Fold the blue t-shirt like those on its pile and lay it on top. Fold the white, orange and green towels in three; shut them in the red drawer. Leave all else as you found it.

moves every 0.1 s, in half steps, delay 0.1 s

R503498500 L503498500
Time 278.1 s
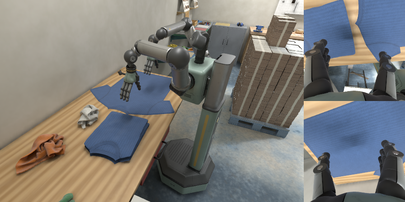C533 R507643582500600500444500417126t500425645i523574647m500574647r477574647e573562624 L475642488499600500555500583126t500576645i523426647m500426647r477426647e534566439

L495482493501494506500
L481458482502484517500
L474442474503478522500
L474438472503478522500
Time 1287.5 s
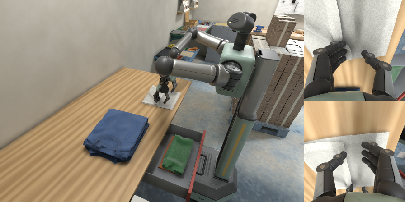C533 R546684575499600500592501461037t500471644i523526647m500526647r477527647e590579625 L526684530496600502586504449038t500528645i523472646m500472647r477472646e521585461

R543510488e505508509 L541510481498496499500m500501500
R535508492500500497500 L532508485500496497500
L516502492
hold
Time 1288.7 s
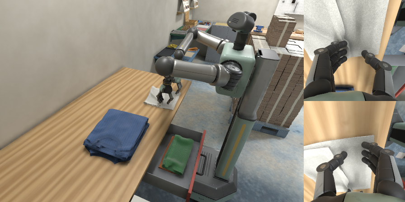C533 R554685572500600500592500461036t500472644i523526647m500526647r477527647e591580627 L531682527497600502588503452037t500528645i523474646m500473647r477474646e521584459

L480480509499500502500e506470512
L480480509e504480511
L485484506e502492507
hold
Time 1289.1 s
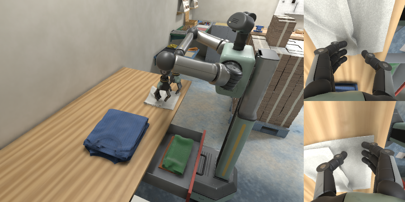C533 R554685572500600500592500461036t500472644i523526647m500526647r477527647e591580627 L526678529497600502587503452037t500528645i523474646m500473647r477474646e523578461

L500498500
hold
hold
L506508499500500497500m500501500
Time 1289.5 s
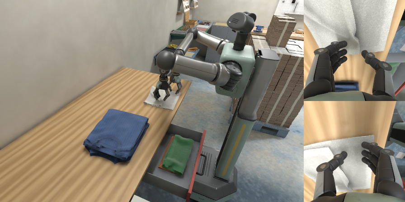C533 R554685572500600500592500461036t500472644i523526647m500526647r477527647e591580627 L524676530497600502587503452037t500528645i523474646m500473647r477474646e523578461

L511520499498500496500t500499500i500501500m500502500r500501500
L511524499498500496500t500497499m500501500
L508524499498500496500t500493498i500503499m500503499r500503499
L506524499t500499500i500501500m500501500r500500501
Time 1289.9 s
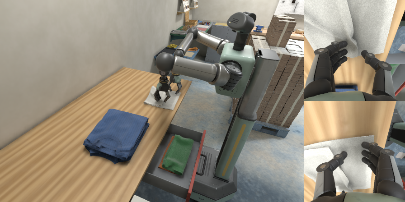C533 R554685572500600500592500461036t500472644i523526647m500526647r477527647e591580627 L526681530500600500588500452034t500526645i523474646m500475646r477474646e522580462

L503526500498500499500r500500501
L501524498t500503501
L503522500
L503514500
